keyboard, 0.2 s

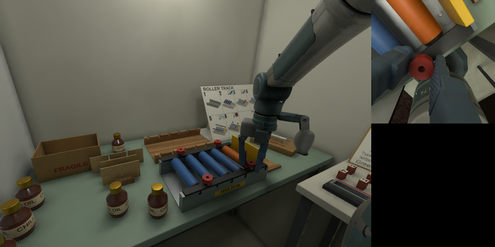R 231 302 448, 0 100 1, 89 0 -46, 28. Base. Camera 377, 1 34 94, 100 -3 0

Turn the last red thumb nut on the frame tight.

> x9
